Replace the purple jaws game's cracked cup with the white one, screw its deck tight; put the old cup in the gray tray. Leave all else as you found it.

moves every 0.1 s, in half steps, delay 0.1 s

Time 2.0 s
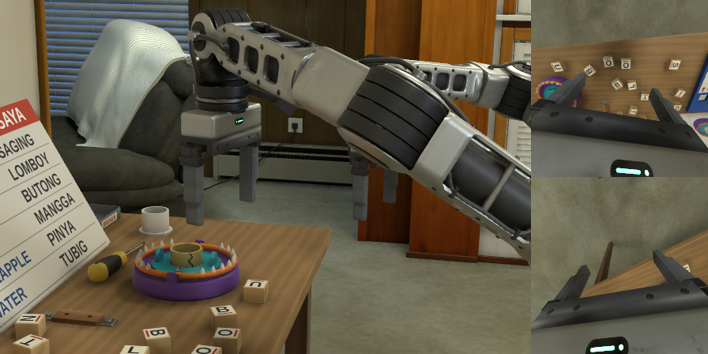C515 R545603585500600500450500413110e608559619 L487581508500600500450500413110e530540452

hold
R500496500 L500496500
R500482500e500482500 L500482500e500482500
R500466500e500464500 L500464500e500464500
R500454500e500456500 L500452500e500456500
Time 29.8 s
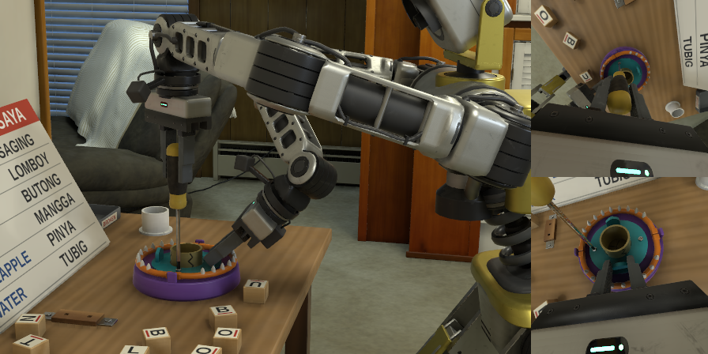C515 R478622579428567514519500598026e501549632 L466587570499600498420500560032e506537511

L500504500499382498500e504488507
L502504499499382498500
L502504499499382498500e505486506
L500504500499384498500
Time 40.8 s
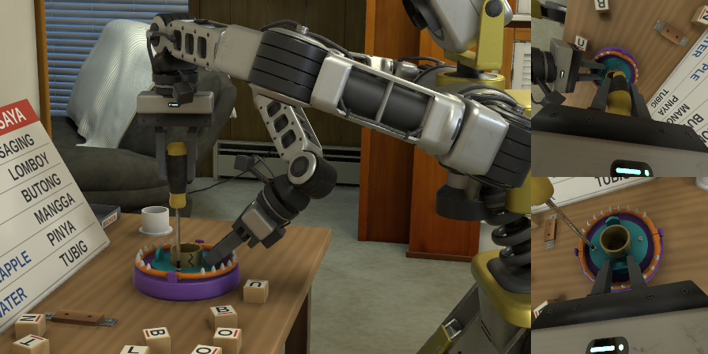C515 R478622579428568514519500598026e501549632 L466586570501600498405500468032e507535512

L500504500500382500500e504486502
L500504500500382500500
L500504500500382500500e507484502
L500504500502384499500
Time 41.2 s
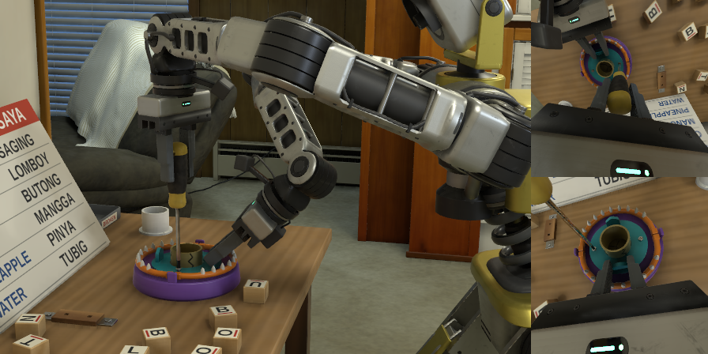C515 R478622579428568514519500598026e501549632 L466586570502600499456500410032e508532512

L500504500500384500500e508482501
L500504500500384500500
L498504501500384500500e509480505
L498504501502384499500
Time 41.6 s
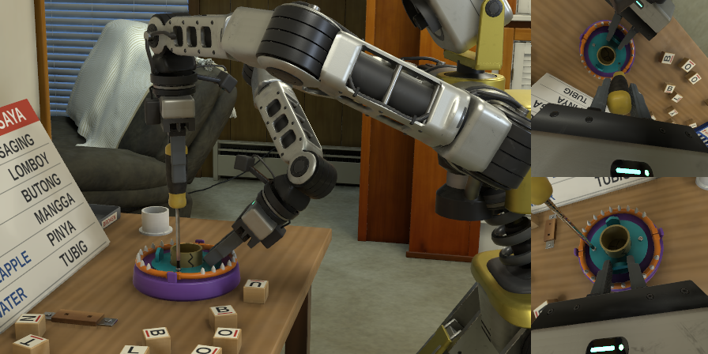C515 R478622579428568514519500598026e501549632 L466586570501600502551501414032e510528513

L498504501500384500500e511476507
L501504502500384500500
L500504500500384500500e513476510
L498504501500384500500
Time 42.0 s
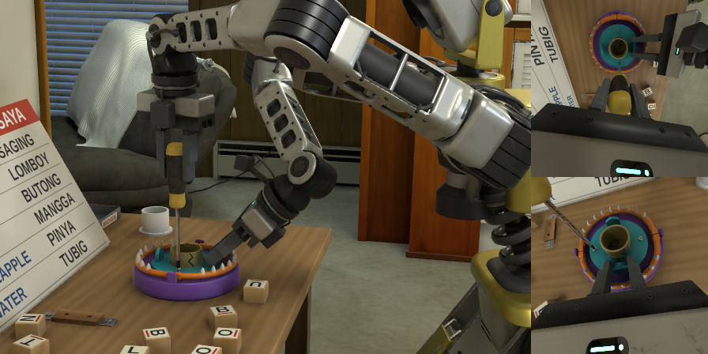C515 R478622579428568514519500598026e501549632 L466586570499600503599501485032e513523514

L498504501500392500500e514476517
L500504500500432500500
hold
hold
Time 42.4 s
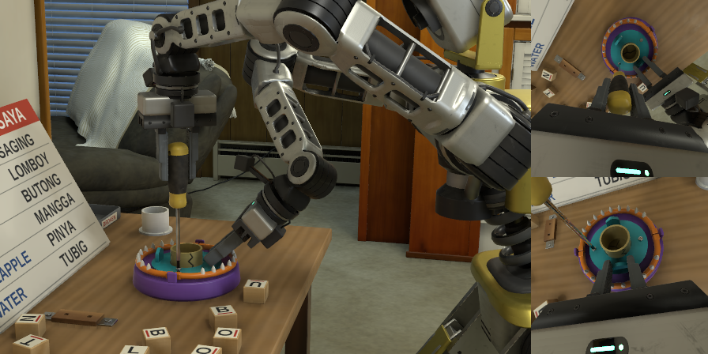C515 R478622579428568514519500598026e501549632 L466586570498600502593501536032e515519516

hold
L500500500500514500500
L500496500500532500500
L498496501500564500500
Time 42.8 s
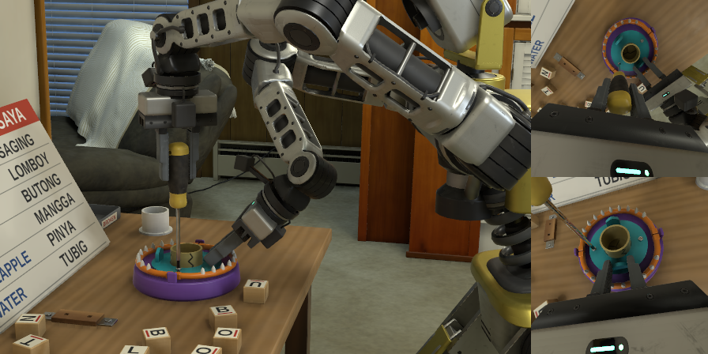C515 R478622579428568514519500598026e501549632 L466586570498600503596501529032e515520515

L498496501500594500500e488520492
L500498500500608500500
L500500500500610500500e488522492
L499500498500608500500
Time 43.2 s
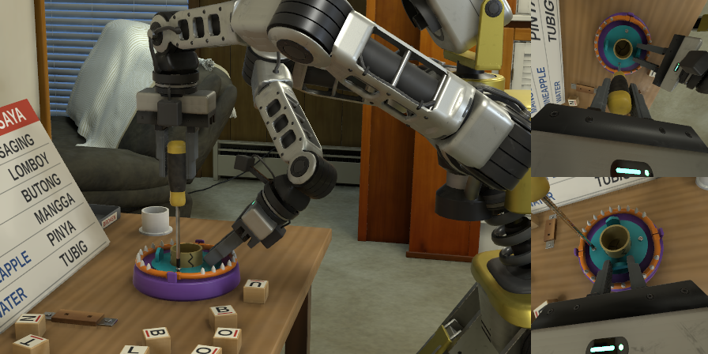C515 R478622579428568514519500598026e501549632 L466586570500600503587501451032e512525513

L500500500500608500500e489520496
L500500500500608500500
L500500500500610500500e490518500
L500500500500610500500
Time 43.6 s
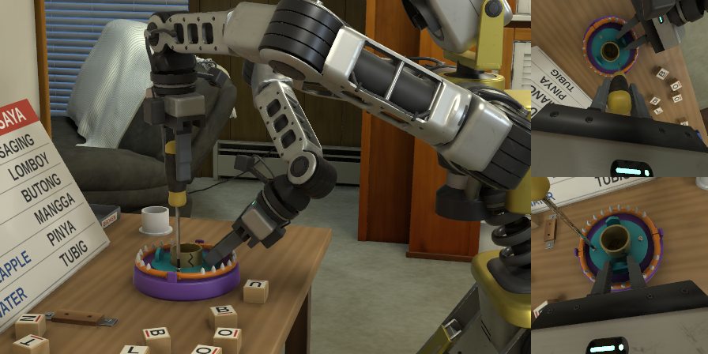C515 R478622579428568514519500598026e501549632 L466586570502600502533501406032e510529513

L500500500500608500500
L499500498500608500500e493514501
L500500500500608500500
L500500500500610500500e494510502
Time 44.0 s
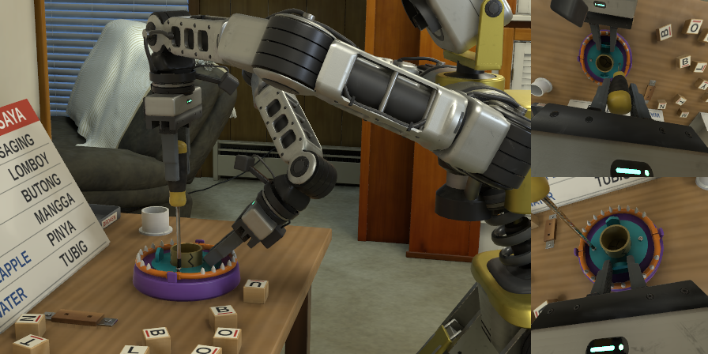C515 R478622579428568514519500598026e501549632 L466586570502600499444501417032e508533512

L500500500500610500500
L500500500500608500500
L499500498498608501500e496510498
L500500500500610500500
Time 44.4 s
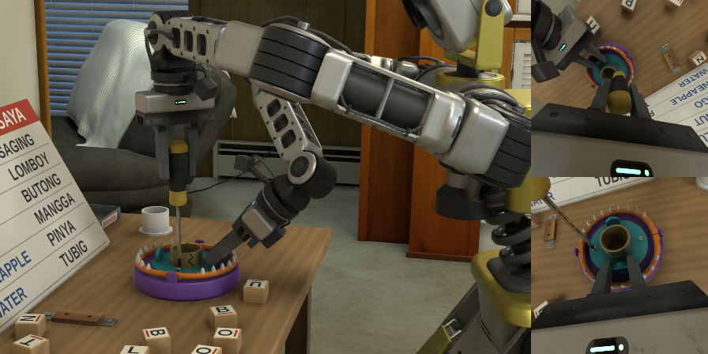C515 R478622579428568514519500598026e501549632 L466586570501600497401501486032e507536512

L500500500500610500500e497508497
L499500498500608500500
L497500500500608500500
L498502501500610500500e498510494
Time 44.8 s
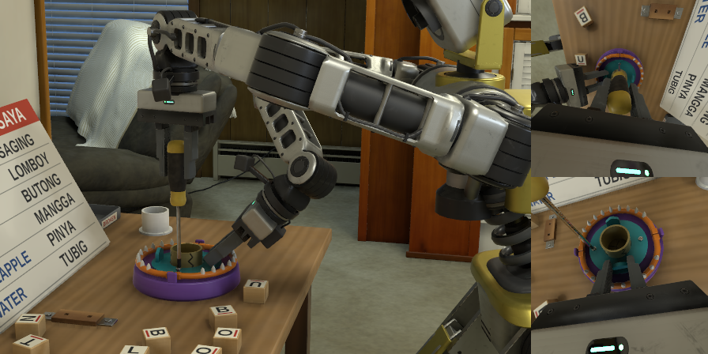C515 R478622579428568514519500598026e501549632 L466586570499600498423501564032e506538511

L500502500500604500500
L500504500500576500500
L500506500500536500500
L500506500500472500500e501494502
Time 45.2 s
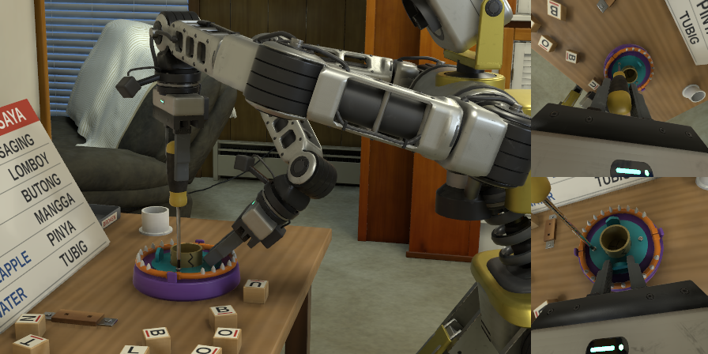C515 R478622579428568514519500598026e501549632 L466586570497600499469500595032e505540510

L500504500499414498500
L500504500499388498500
L502504499499384498500e504488507
L502504499500384500500
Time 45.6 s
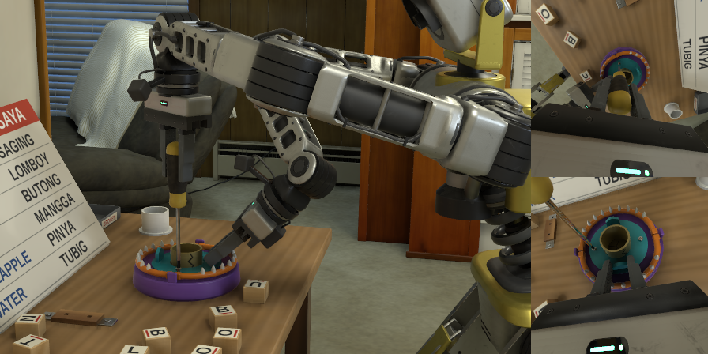C515 R478622579428568514519500598026e501549632 L466586570499600498413500549032e506538511

L500504500499382498500
L500504500499382498500e504488507
L500504500499384498500
L500504500500384500500e505486503
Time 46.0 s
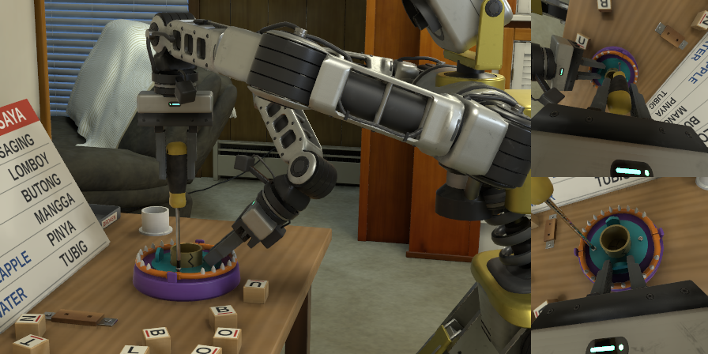C515 R478622579428568514519500598026e501549632 L466586570501600498403500474032e507535512

L500504500500382500500
L500504500500382500500e507482502
L500504500502384499500
L500504500500384500500
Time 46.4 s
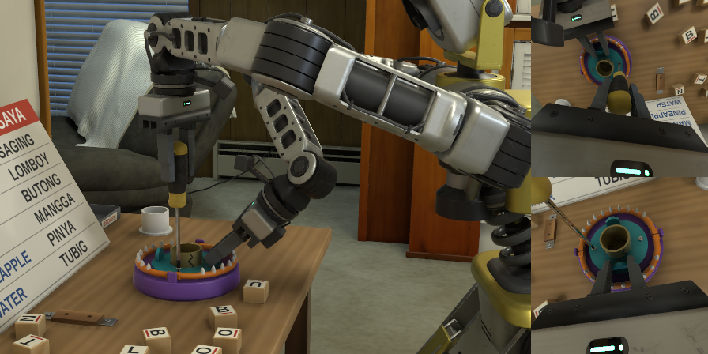C515 R478622579428568514519500598026e501549632 L466586570502600500469501405032e508532512

L501504502499384498500e507484502
L498504501499384498500
L500504500500384500500e510480502
L500504500500382500500
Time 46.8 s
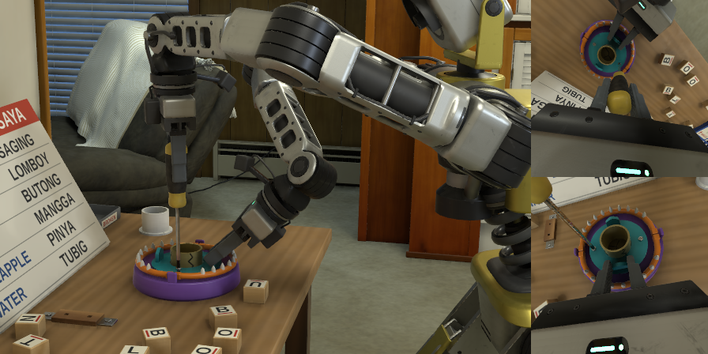C515 R478622579428568514519500598026e501549632 L466586570502600501544501410032e510528513

L500504500500382500500e512476505
L498504501500384500500
L498504501500384500500e515476511
L500504500500384500500
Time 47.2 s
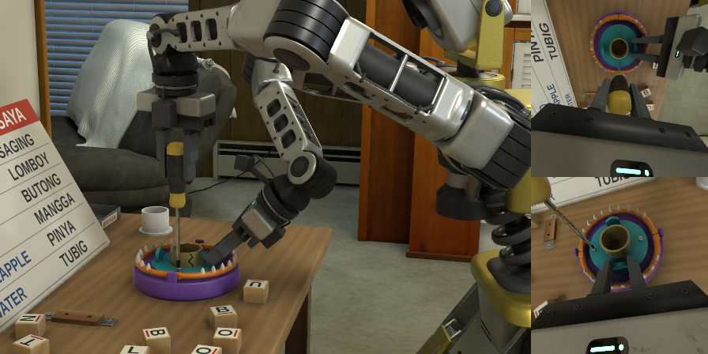C515 R478622579428568514519500598026e501549632 L466586570500600503598501478032e513523514

L500504500500394500500e514476514
L499504498500434500500
hold
hold
